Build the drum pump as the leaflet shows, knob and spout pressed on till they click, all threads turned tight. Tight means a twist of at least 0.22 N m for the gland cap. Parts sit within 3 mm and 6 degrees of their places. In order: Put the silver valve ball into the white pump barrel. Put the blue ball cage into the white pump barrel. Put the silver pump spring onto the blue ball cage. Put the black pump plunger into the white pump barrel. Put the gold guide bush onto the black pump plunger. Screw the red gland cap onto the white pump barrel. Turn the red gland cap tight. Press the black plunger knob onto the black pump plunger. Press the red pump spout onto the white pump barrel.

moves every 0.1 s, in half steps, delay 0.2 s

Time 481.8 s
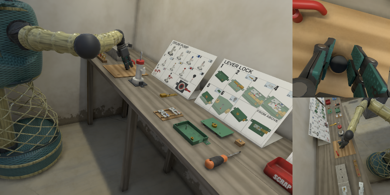C527 R480609596538590520546500411033e441551466

R513424468498506501500
R520416458500508500500
R524418446500508500500
R527424441498508501500
R530428436498508501500
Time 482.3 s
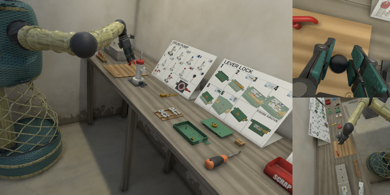C527 R483591589539590519543500410033e437550461

R531430433500506500500
R533434428500508500500
R533438426497508499500
R535442426497508499500
R535446426498508501500
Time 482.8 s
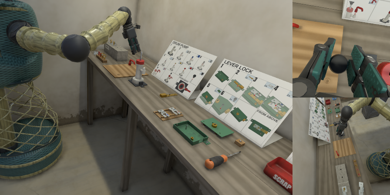C527 R492571571539591517537501407033e431553453

R532454429500506500500
R530464436499504498500
R525476448497504499500
R519486460
R513496475
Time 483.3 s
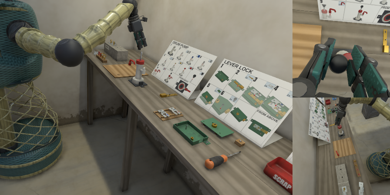C527 R501557551540590514532501405033e427557447

R506504485
hold
R498500501
hold
hold
